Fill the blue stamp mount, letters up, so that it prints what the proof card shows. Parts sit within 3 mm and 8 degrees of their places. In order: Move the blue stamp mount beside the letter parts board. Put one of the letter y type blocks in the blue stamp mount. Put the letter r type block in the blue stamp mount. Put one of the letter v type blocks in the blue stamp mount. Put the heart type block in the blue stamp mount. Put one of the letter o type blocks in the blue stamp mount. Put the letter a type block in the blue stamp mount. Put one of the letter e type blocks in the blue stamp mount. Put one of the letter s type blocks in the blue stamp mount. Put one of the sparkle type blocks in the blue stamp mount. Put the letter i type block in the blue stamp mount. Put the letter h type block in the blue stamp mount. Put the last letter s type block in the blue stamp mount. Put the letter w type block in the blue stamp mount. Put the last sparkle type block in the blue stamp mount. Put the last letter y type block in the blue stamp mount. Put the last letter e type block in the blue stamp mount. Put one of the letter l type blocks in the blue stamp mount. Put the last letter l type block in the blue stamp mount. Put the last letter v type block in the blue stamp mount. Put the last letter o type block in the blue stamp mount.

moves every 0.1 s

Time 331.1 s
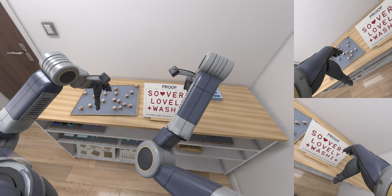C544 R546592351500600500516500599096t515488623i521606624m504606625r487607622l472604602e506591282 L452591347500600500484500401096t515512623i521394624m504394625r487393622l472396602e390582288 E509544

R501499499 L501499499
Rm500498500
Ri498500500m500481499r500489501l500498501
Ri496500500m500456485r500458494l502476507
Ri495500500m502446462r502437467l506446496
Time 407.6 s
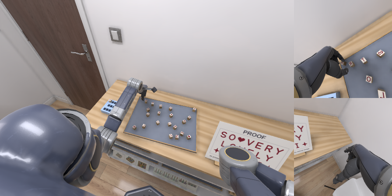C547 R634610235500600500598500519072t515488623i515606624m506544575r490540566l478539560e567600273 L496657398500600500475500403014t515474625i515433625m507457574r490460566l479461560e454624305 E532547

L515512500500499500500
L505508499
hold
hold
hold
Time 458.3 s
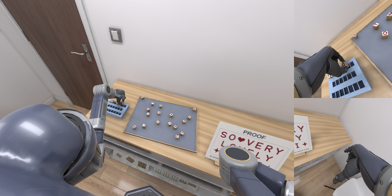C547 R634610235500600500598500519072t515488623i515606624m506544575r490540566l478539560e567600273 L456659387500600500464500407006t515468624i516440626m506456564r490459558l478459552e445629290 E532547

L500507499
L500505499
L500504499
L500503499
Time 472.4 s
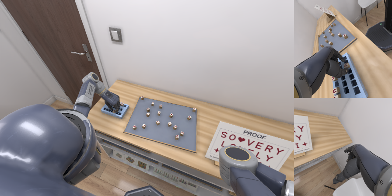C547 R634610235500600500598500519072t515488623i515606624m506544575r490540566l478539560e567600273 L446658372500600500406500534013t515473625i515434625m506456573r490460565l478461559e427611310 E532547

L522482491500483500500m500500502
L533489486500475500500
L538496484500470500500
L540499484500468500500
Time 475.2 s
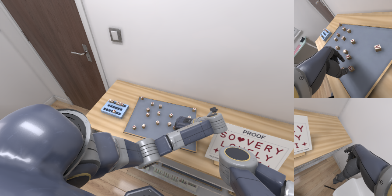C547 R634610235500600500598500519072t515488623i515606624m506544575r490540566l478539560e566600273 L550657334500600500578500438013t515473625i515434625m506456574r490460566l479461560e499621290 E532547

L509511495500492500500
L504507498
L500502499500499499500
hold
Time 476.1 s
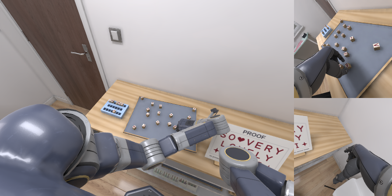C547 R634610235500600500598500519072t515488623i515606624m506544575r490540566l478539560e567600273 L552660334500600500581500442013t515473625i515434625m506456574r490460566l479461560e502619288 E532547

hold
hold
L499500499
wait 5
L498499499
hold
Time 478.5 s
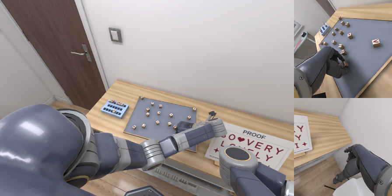C547 R634610235500600500598500519072t515488623i515606624m506544575r490540566l478539560e567600273 L552666334500600500582500443014t515474625i515433625m506456574r490460566l479461560e502619288 E532547

hold
Lt500495500i500503500
Lt500494500i500504500
Lt500494500i500504500
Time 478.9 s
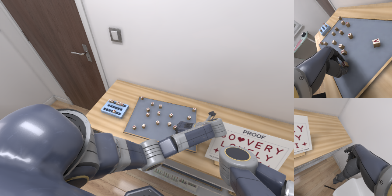C547 R634610235500600500598500519072t515488623i515606624m506544575r490540566l478539560e567600273 L552667334500600500582500443011t515471625i515434625m506456574r490460566l479461560e502619288 E532547

L499499500t500495500i500504500
Lt500495500i500504500
Lt500498499i500502499
Lt501494498i501506498m500500498r500500498l500500498
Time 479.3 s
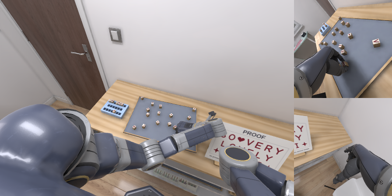C547 R634610235500600500598500519072t515488623i515606624m506544575r490540566l478539560e567600273 L552666334500600500582500443005t515467625i515437626m506456574r490460566l479461560e502619288 E532547

Lt501493497i501507498m500500497r500500497l500500497
L499498500t501492498m500500497r500500497
L499489500m500500497r500500497l501500497
L498479500m500500497r500500497
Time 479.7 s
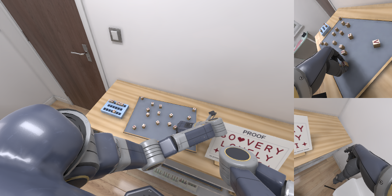C547 R634610235500600500598500519072t515488623i515606624m506544575r490540566l478539560e567600273 L552665334500600500582500443004t515466624i515437625m507456571r490460563l479461556e502619288 E532547

L491470503500503500500i501507498m500500497r500500497l501499498
L481467509500507500500e493507490
L465478518500512500500m500500497r500499498l500499498e480516486
L451493524500516500500
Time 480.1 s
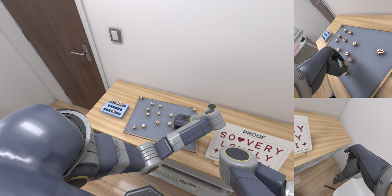C547 R634611235500600500598500519072t515488623i515606624m506544575r490540566l478539560e566600273 L544653338501600500576500434004t515466624i515437625m507456567r490460560l479460554e497623285 E532547

L444500528500518501500
L444500529500518501500m500500498r499499499l500499499
L445500529500518500500
L446500528501519500500
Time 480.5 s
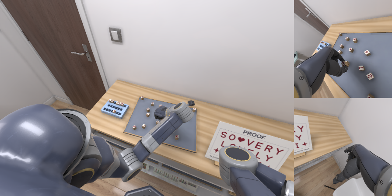C547 R634610235500600500598500519072t515488623i515606624m506544575r490540566l478539560e567600273 L521653351501600499555499417004t515466624i515437625m507456565r490459558l479459552e479631282 E532547

L446500527501519500500
L446499527501519500500
L446499528500518500500
L446500528500518501500
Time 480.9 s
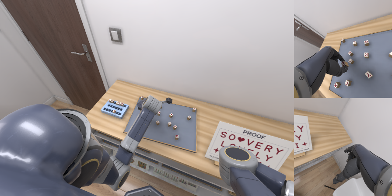C547 R634610235500600500598500519072t515488623i515606624m506544575r490540566l478539560e567600273 L500653362501600500533499405004t515466624i515437625m507456564r490458558l479459552e469634276 E532547

L446500528501519501500
L446499528501519500500
L446499528501519500500
L446499528501519500500
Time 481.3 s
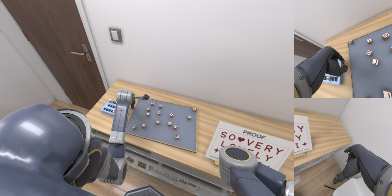C547 R634610235500600500598500519072t515488623i515606624m506544575r490540566l478539560e567600273 L474653376501600499502499400004t515466624i515437625m507456564r490458558l479459552e467633280 E532547

L446499527501519501500
L447499527500519501500
L450499525500517500500
L455500522501515500500
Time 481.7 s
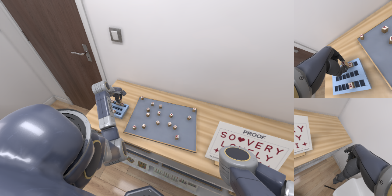C547 R634610235500600500598500519072t515488623i515606624m506544575r490540566l478539560e567600273 L454653387500600499478499402004t515466624i515437625m507456564r490458558l479459552e465629296 E532547

L468504515501511501500
L482507509501507501500
L493505503
L498501500500501500500
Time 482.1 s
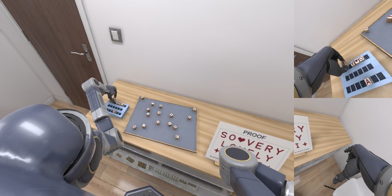C547 R634610235500600500598500519072t515488623i515606624m506544575r490540566l478539560e567600273 L442655393500600500464500407004t515466624i515437625m507456564r490458558l479459552e461625304 E532547

hold
hold
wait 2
L501499498
L502499498
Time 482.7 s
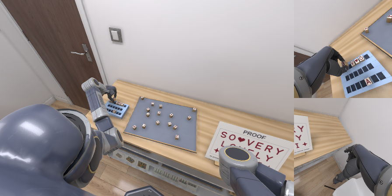C547 R634610235500600500598500519072t515488623i515606624m506544575r490540566l478539560e567600273 L442655393500600500464500407004t515466624i515437625m507456564r490458558l479459552e461625304 E532547

hold
hold
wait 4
L500503498
L500507497
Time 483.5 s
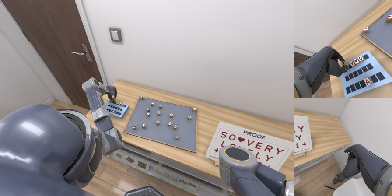C547 R634610235500600500598500519072t515488623i515606624m506544575r490540566l478539560e567600273 L442656393500600500464500407004t515466624i515437625m507456564r490458558l479459552e461626303 E532547

L500509497
L501508498
L501508499
L500507499
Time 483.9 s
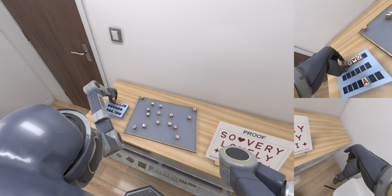C547 R634610235500600500598500519072t515488623i515606624m506544575r490540566l478539560e567600273 L442659392500600500464500407004t515466624i515437625m507456564r490458558l479459552e461626302 E532547

L500506499
L500505499
L500503499
L500501499
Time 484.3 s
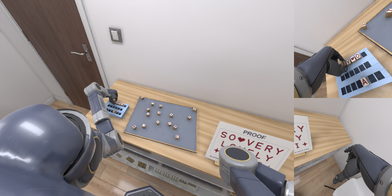C547 R634610235500600500598500519072t515488623i515606624m506544575r490540566l478539560e567600273 L442662392500600500464500407004t515466624i515437625m507456564r490458558l479459552e461627301 E532547

L500500499
hold
hold
Lt500495499i501505499r500499499
Lt500498500i500502500r500500499
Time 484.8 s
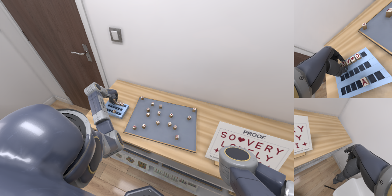C547 R634610235500600500598500519072t515488623i515606624m506544575r490540566l478539560e567600273 L442663392500600500464500407005t515466625i516437625m507456564r490458558l479459552e461627301 E532547

Lt500501500i500499500r500501500
Lt500502500i500498500r500500501
Lt500503500i500497500
Lt500503500i500497500
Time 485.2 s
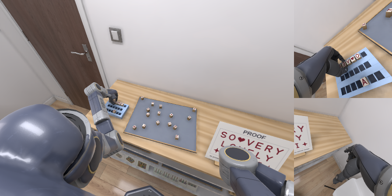C547 R634610235500600500598500519072t515488623i515606624m506544575r490540566l478539560e567600273 L442663392500600500464500407009t515469625i515434626m507456564r490458558l479459552e461627301 E532547

Lt500504500i500499500m500500502r500500502l500501502
Lm500500506r500501505l500501504
Lm500501507
Lm500502504r500501505l500500503
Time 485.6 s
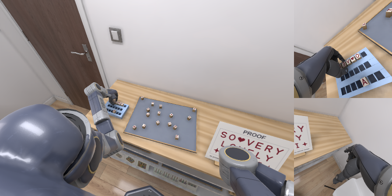C547 R634610235500600500598500519072t515488623i515606624m506544575r490540566l478539560e567600273 L442663392500600500464500407012t515472625i515434626m507457571r490459563l478460556e461627301 E532547

L500498499m499501503r500500502
L500490499r500500502l500500502
L503481497m500499502
L516480491500503500500
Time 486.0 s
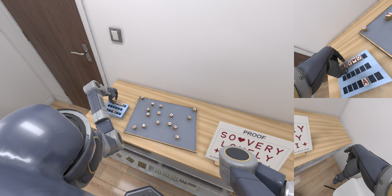C547 R634610235500600500598500519072t515488623i515606624m506544575r490540566l478539560e567600273 L443658392500600500464500407012t515472625i516434626m506457573r490459566l478460558e461626302 E532547

L532485484500505500500m500499502l501501501
L545492478500506500500
L552498474500507500500
L553500474500508500500
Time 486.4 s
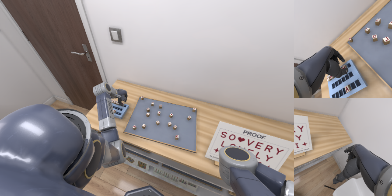C547 R634610235500600500598500519072t515488623i515606624m506544575r490540566l478539560e567600273 L463655382500600500454500411012t515472625i516434626m506457574r490460566l479461559e465630293 E532547

L553501474500508500500
L553501474500508500500
L553501474500507500500
L553501474500507499500
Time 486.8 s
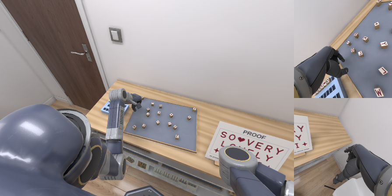C547 R634610235500600500598500519072t515488623i515606624m506544575r490540566l478539560e567600273 L484655373499600500446500416012t515472625i516434626m506457574r490460566l479461559e467633281 E532547

L553501474500508499500
L553501474500508500500
L553501474500508500500
L552501475500507500500
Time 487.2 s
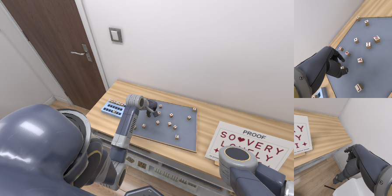C547 R634610235500600500598500519072t515488623i515606624m506544575r490540566l478539560e567600273 L510656360499600501435500424012t515472625i516434626m506457574r490460566l479461559e466634276 E532547

L552500475500507499500
L553500474500508499500
L552501474500508500500
L548502476500507500500
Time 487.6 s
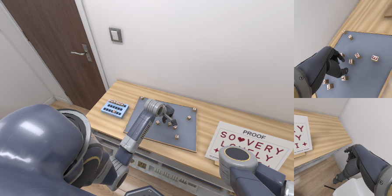C547 R634610235500600500598500519072t515488623i515606624m506544575r490540566l478539560e567600273 L530657351499600501428500431012t515472625i516434626m506457574r490460566l479461559e467634276 E532547

L542502479500506499500
L529506486500504499500
L515511492500502500500
L505508497
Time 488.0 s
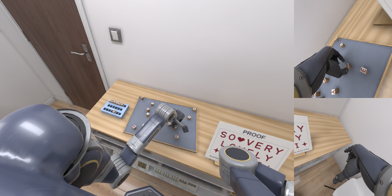C547 R634610235500600500598500519072t515488623i515606624m506544575r490540566l478539560e567600273 L544660344499600501423500436012t515472625i516434626m506457574r490460566l479461559e470633278 E532547

hold
hold
hold
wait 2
L498499500
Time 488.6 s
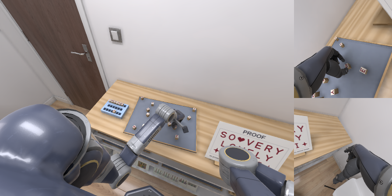C547 R634610235500600500598500519072t515488623i515606624m506544575r490540566l478539560e567600273 L544661344500600501424500436012t515472625i516434626m506457574r490460566l479461559e470634278 E532547

hold
hold
hold
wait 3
L499506499t500501500i499499500
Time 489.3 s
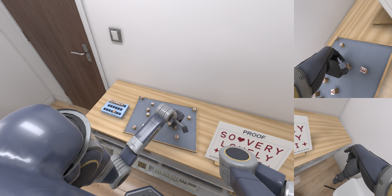C547 R634610235500600500598500519072t515488623i515606624m506544575r490540566l478539560e567600273 L544661345500600501424500436012t515472625i516434626m506457574r490460566l479461559e470634278 E532547

L499512499499500499500
L499514499
L499512499
L499507499
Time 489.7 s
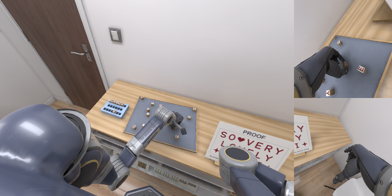C547 R634610235500600500598500519072t515488623i515606624m506544575r490540566l478539560e567600273 L544666344500600499424500436014t514473625i515433626m506456574r490460566l479461559e469634277 E532547

hold
hold
Lt500494500i500505500
Li501506500
Lt501494500i501506500
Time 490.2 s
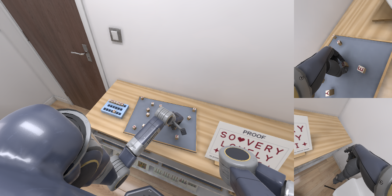C547 R634610235500600500598500519072t515488623i515606624m506544575r490540566l478539560e567600273 L544667344500600500424500436008t515469625i515436626m506456574r490460566l479461559e468634276 E532547

Lt501494500i501506500
Lt500497499i500504499
L499500499t501493497i501508497m500500497r500500498l500500499
L499499499t501492497r500500497l500500497
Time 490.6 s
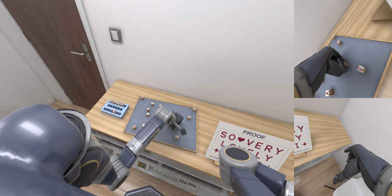C547 R634610235500600500598500519072t515488623i515606624m506544575r490540566l478539560e567600273 L544667344500600500424500436005t515468625i516439625m506456573r490460565l479461558e468634276 E532547

L500491499t501490498i501508498m500500497
L499480500m500500497r500500497l501499498
L493470503500499500500m500500497r500500497l501499498
L485466507500497500500
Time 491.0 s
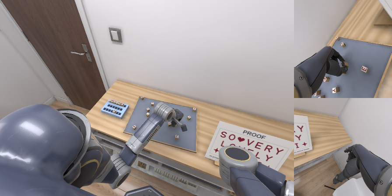C547 R634610235500600500598500519072t515488623i515606624m506544575r490540566l478539560e567600273 L542657345500600500424500435004t515467625i515438626m506456569r490460561l479460555e469634278 E532547

L470477514500494500500i501509497m500500497r500500497l500500498
L455491522500492500500
L447499525500492500500m500500497r500499498l500499498
L447500525500492501500
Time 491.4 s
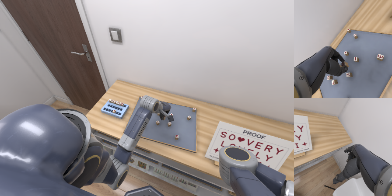C547 R634610235500600500598500519072t515488623i515606624m506544575r490540566l478539560e567600273 L523653355501600500432500426005t515467625i515439626m506456566r490459559l479459553e468634277 E532547

L448499525500491501500
L448499526500491500500t500491497m500499498r500499499
L448500525500491500500
L448500525500491500500
